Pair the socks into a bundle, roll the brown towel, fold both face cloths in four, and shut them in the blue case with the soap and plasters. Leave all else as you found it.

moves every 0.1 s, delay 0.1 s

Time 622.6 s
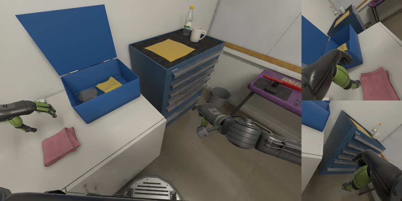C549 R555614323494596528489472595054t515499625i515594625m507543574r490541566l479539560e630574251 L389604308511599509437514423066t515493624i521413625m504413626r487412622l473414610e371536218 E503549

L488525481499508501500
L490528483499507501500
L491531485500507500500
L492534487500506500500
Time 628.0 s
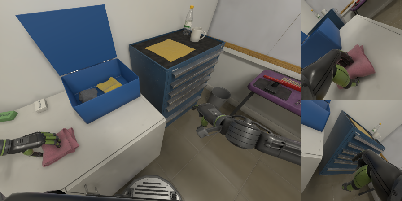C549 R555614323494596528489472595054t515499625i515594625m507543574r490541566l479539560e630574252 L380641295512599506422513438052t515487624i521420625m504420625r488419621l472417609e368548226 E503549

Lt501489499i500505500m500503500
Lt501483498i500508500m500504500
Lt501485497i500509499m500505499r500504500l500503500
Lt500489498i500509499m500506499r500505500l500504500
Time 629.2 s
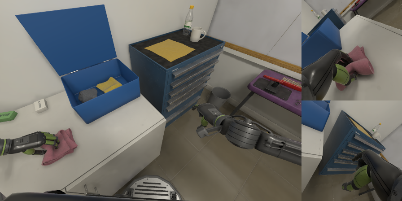C549 R555614323494596528489472595054t515499625i515594625m507543574r490541566l479539560e630574251 L380641295512599506422513438023t515468623i521432625m504430625r488433622l472432609e368548226 E503549

Lt501490497i500508498m500505499r500503500l500503500
Li500508498m500505499r500503500
L499501499
hold
L500502499t502492498i499507499m500504499r500502500l501501500
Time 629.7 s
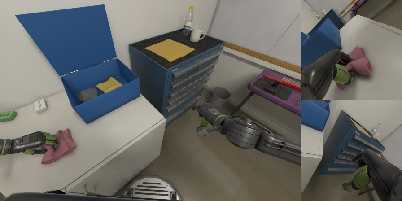C549 R555614323494596528489472595054t515499625i515594625m507543574r490541566l479539560e630574251 L380641295512599506422513439014t515464622i521436624m504433625r488436622l472435609e368548226 E503549

Lm500504499
Lm500505499r500502500l500502500
Lt502491497i500507498r500503500
L499501499t502490497m500505499
Ll500501500
L499502499
Li499508498
Lm500505499r500502499
Ll500501500
Lt502489497i500508498
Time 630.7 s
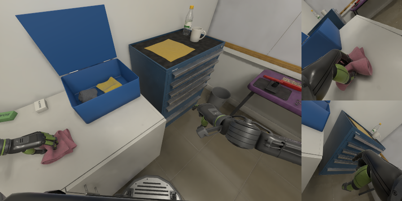C549 R555614323494596528489472595054t515499625i515594625m507543574r490541566l479539560e630574251 L380641295512599506422513439012t515464623i521437625m504435625r488439622l472439609e368548226 E503549

Lr500502500
Lm500505499
Li500509497r500503500l500501500
Lt502488496m500506498
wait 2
L499498499
L499494499500500499500
L499491499501500497500e501504492
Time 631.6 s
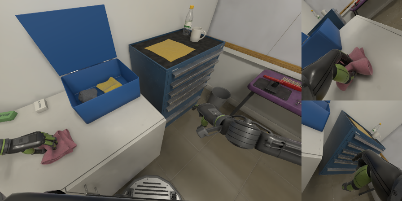C549 R555614323494596528489472595054t515499625i515594625m507543574r490541566l479539560e630574251 L380640295512599506422513439011t515463623i521438625m504436625r488440622l472440609e368548226 E503549

L499487500502499497500e502504488
L499484500502499497500r500502499e502504488
L500482499503500496500e503503486
L500482500504499496500e503507485
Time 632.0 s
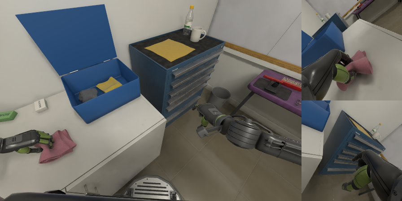C549 R555614323494596528489472595054t515499625i515594625m507543574r490541566l479539560e630574251 L380634295516598509423518439010t515463623i521438625m504437625r488441622l472440609e369549221 E503549

L501482501503498496500e504506484
L502482502503496495500e503509485
L502483502504495495500e504508484
L501484502504495496500e506508484
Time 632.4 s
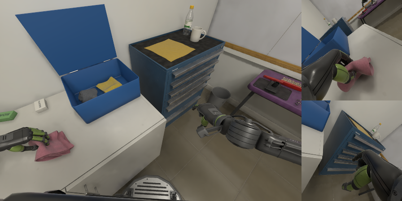C549 R555614323494596528489472595054t515499625i515594625m507543574r490541566l479539560e630574251 L380627295523596515428527437010t515462623i522438625m504437625r488441622l472440609e370552215 E503549

L502487502503495497500e505508487
L502490502502496497500e504507490
L502493501502497498500e503506493
L501496501
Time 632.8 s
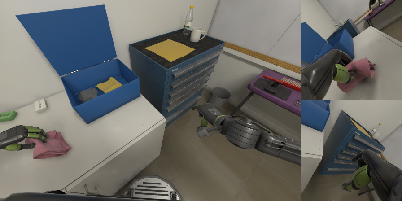C549 R555614323494596528489472595054t515499625i515594625m507543574r490541566l479539560e630574252 L381622296526594521433533433010t515462623i522438625m504437625r488441622l472440609e372555209 E503549

hold
hold
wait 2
L503494501
L504489501
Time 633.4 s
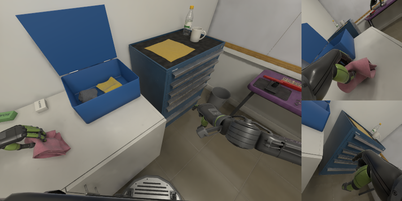C549 R555614323494596528489472595054t515499625i515594625m507543574r490541566l479539560e630574251 L381622296526594522434534433010t515462623i522438625m504437625r488441622l472440609e373556208 E503549

L506484502499500500500
L507481502
L508478502499500501500
L509477503
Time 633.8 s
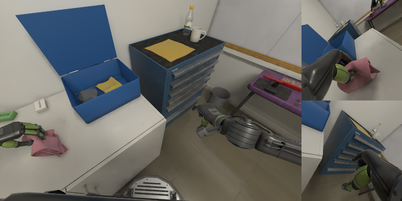C549 R555614323494596528489472595054t515499625i515594625m507543574r490541566l479539560e630574251 L383616297526594521434533433010t515462623i522438625m504437625r488442622l472440609e373554207 E503549

L509476503499500501500
L508476503
L508476503499500501500
L509477503
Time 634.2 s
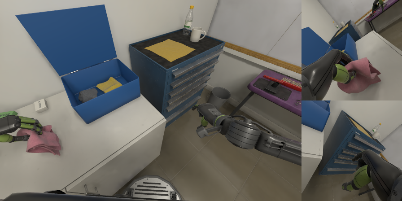C549 R555614323494596528489472595054t515499625i515594625m507543574r490541566l479539560e630574251 L386606298524595519433531432010t515462623i522438625m504437625r488442622l472440609e374551205 E503549

L508478503
L507481502499500500500
L505486502
L504490501
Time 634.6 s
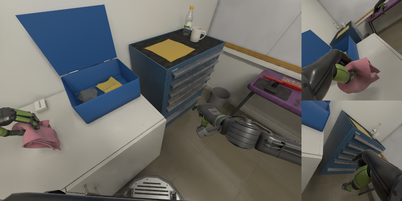C549 R555614323494596528489472595054t515499625i515594625m507543574r490541566l479539560e630574251 L389597299524595518433530432010t515462623i522438625m504437625r488442622l472440609e374549205 E503549

L503494501500500500500l500501500
hold
hold
hold
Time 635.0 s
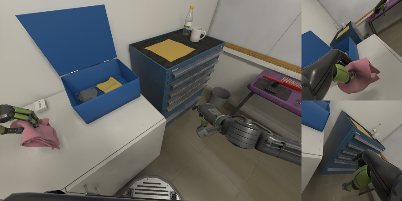C549 R555614323494596528489472595054t515499625i515594625m507543574r490541566l479539560e630574251 L390594299523596518433529432010t515462623i522438625m504437625r488442622l472441609e374548205 E503549

hold
hold
hold
hold
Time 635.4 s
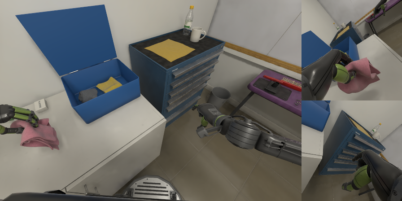C549 R555614323494596528489472595054t515499625i515594625m507543574r490541566l479539560e630574251 L390594299523596518433529432010t515462623i522438625m504437625r488442622l472441609e374548205 E503549

hold
hold
hold
L504494504500500501500
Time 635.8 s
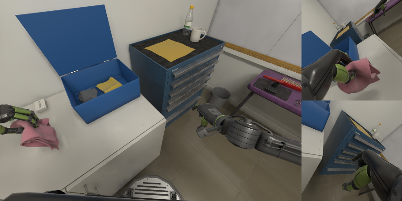C549 R555614323494596528489472595054t515499625i515594625m507543574r490541566l479539560e630574251 L390594299523596518433529432010t515462623i522438625m504437625r488442622l472441609e374548205 E503549

L508487507
L512481511499499501500
L516477515499499501500
L519475517499499501500
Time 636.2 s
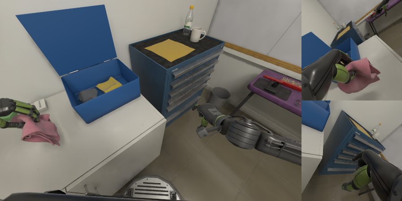C549 R555614323494596528489472595054t515499625i515594625m507543574r490541566l479539560e630574252 L394588303522596517433528431010t515462623i522438625m504437625r488442622l472441609e374547206 E503549

L519474518499498501500
L520474519499498501500
L521475519499498501500
L521478520500497501500
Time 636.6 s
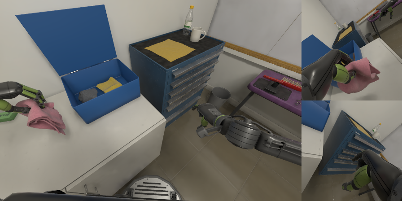C549 R555614323494596528489472595054t515499625i515594625m507543574r490541566l479539560e630574251 L402578311520597516434525429010t514463623i522438625m504437625r488442622l472441609e371545213 E503549

L521481520500497500500
L521483520500497500500
L520486520500496500500
L521490520500496500500i499509498
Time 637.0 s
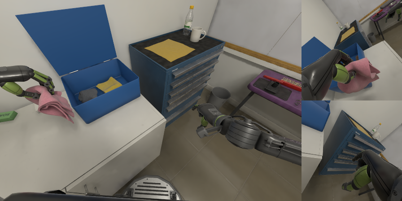C549 R555614323494596528489472595054t515499625i515594625m507543574r490541566l479539560e630574251 L411570319519597516437524426010t514463623i522438625m504437625r488442622l472441609e368545224 E503549

L522493521500496500500
L521495523501495500500
L521495526501494500500t503488496i499509497m501505499r500502500
L520496528501492500500
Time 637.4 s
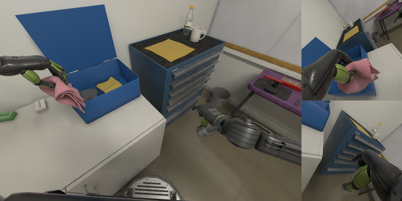C549 R555614323494596528489472595054t515499625i515594625m507543574r490541566l479539560e630574251 L419567329518597517442524422010t514463623i521439625m504437625r488442622l472441609e367547236 E503549

L520496531501491500500t503487496
L519496532502490500500m500505498l500501500
L518496533502489499500
L516497534502489499500
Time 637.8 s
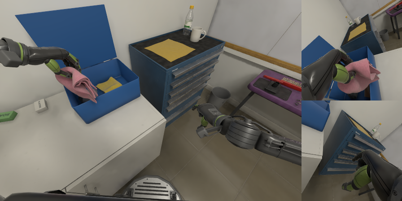C549 R555614323494596528489472595054t515499625i515594625m507543574r490541566l479539560e630574251 L428566343515597521453525415010t513463623i521439625m504438625r487442622l472441609e368553253 E503549

L515498534502488500500
L513497533502487500500
L511497531502488499500i500509497
L509498529502488499500
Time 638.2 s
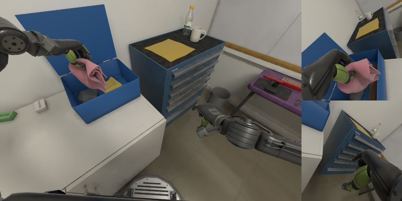C549 R555615323494596528489472595054t515499625i515594625m507543574r490541566l479539560e630574251 L433566358512596525469527409010t512463623i521439625m504438625r487442622l472442609e374557270 E503549

L507498527502488500500r500502499
L505498525501488500500
L503499523501488500500
L501499523502487500500
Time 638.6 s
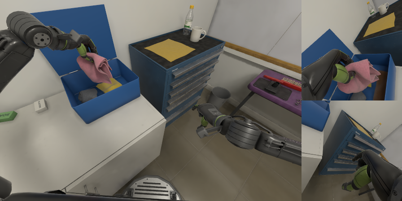C549 R555615323494596528489472595054t515499625i515594625m507543574r490541566l479539560e630574251 L436566370508596528486529405009t512463623i522440625m504438625r487442622l472442609e380559282 E503549

L500500523502487500500t505486495m500506498
L499501523501487500500
L498501524501487500500
L497500524502487501500
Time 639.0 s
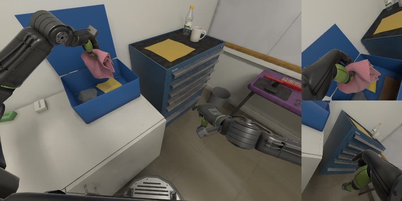C549 R555615323494596528489472595054t515499625i515594625m507543574r490541566l479539560e630574251 L435566381503595530504530405009t511463623i522440625m504438625r487442622l472442609e387559290 E503549

L496501523502486501500
L494502522502486500500
L493503521502486500500
L491503520502486501500
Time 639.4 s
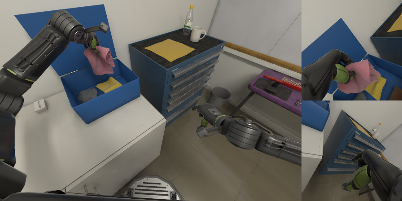C549 R555615323494596528489472595054t515499625i515594625m507543574r490541566l479539560e630574251 L433567392496595532523532408009t511463623i522440625m504438625r487442622l472442609e395559298 E503549

L491503519502486501500e516497512
L489505518502486500500e516496512
L487508517502486501500
L486514517502485501500
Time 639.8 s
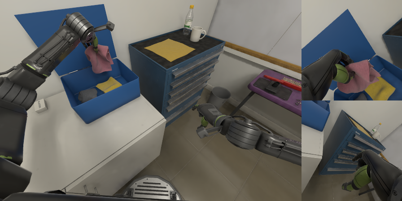C549 R555614323494596528489472595054t515499625i515594625m507543574r490541566l479539560e630574251 L428570400489594532541534415009t510463623i522441625m504438625r487442622l472442609e402558303 E503549

L485520518502485501500
L486524518502485502500
L486527516502486502500
L488529513502490501500
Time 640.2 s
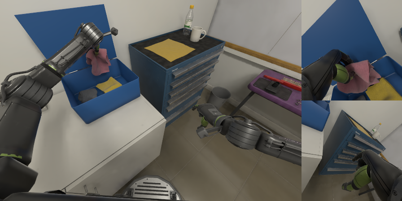C549 R555615323494596528489472595054t515499625i515594625m507543574r490541566l479539560e630573251 L422579408480593531558537427009t510463623i522441625m504438625r487442622l472442609e410560308 E503549

L490529510502493501500
L493526507501496500500
L496524505500498500500
L497518503
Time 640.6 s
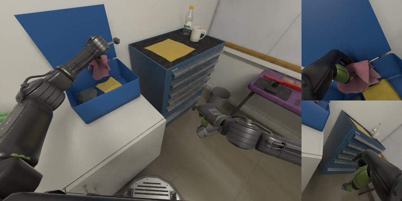C549 R555614323494596528489472595054t515499625i515594625m507543574r490541566l479539560e630573250 L417592413477592530564538433009t510463623i522441625m504438625r487442622l472442609e416565310 E503549

L498513501
L499505499501499500500
hold
L500499499
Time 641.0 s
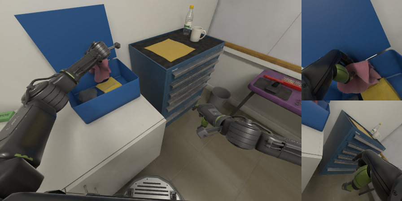C549 R555615323494596528489472595054t515499625i515594625m507543574r490541566l479539560e630573250 L417597414476592530565538434009t510463623i522441625m504438625r487442622l472442609e418567310 E503549

L500499499
hold
hold
L498498498
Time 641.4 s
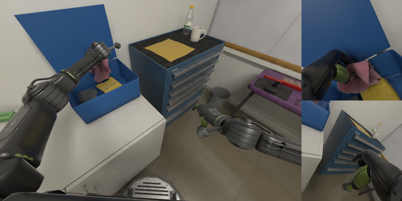C549 R555615323494596528489472595054t515499625i515594625m507543574r490541566l479539560e630573250 L417597414476592530564539434009t510463623i522441625m504438625r487442622l472442609e418567310 E503549

hold
hold
L500499498
hold
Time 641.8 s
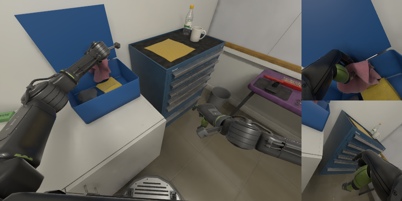C549 R555614323494596528489472595054t515499625i515594625m507543574r490541566l479539560e630573250 L417597414476592530565539434009t510463623i522441625m504438625r487442622l472442609e418567310 E503549

hold
hold
hold
hold
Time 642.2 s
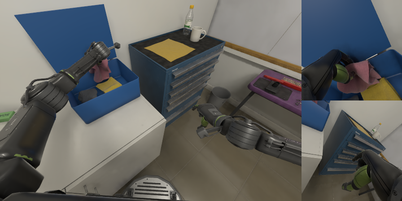C549 R555615323494596528489472595054t515499625i515594625m507543574r490541566l479539560e630573250 L417597413476592530565539434009t510463623i522441625m504438625r487442622l472442609e417567310 E503549

hold
hold
hold
hold
